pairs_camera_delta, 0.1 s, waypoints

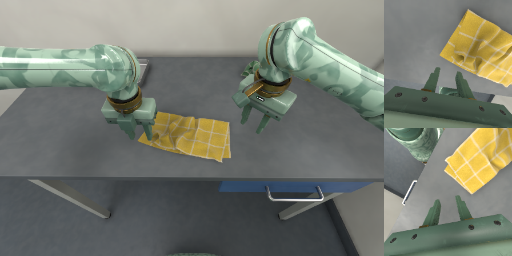R 160 -11 461, 0 61 79, -74 -53 41, 36. L -142 19 482, 0 61 79, 100 4 -3, 38. Base. Head 0 52. Camera 1321, 0 -61 -79

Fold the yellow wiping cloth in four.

R: position x=-12 y=+6 z=-2 rotation rx=+0.0 ry=-8.3 rz=-10.6 | L: position x=+0 y=+0 z=+0 rotation rx=-0.2 ry=-0.1 rz=+0.5 | base forward=+0 left=+0 turn_left=+0.0 | head pan=+0.7 tilt=-0.1
